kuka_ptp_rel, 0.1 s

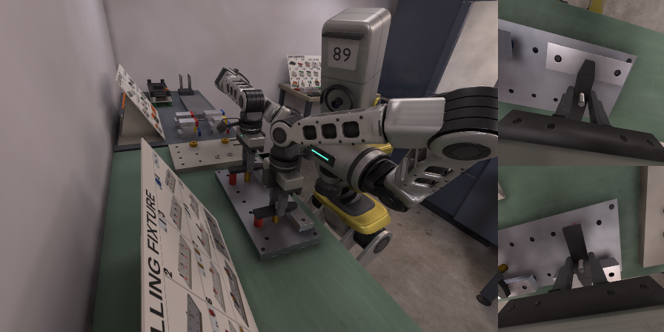R joints 126 39 -96 124 -57 89 -91, 300 -113 60, 0 0 -100, -10 -99 0, 28. L joints 147 26 -123 119 -44 69 64, 318 85 48, 0 0 -100, 8 100 0, 28. Torso joints 239. Base. Camera 632 474 449, -43 -75 -50, -88 47 6

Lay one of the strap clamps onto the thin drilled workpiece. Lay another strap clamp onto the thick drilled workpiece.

R: PTP_REL {A1 -0.12, A2 0.04, A3 -0.08, A4 0.12, A5 -0.16, A6 -0.13, A7 0.07}
R: GRIP(42.5)
L: PTP_REL {A1 -0.15, A2 -0.05, A3 -0.07, A4 0.04, A5 -0.11, A6 -0.14, A7 0.03}
L: GRIP(41.5)
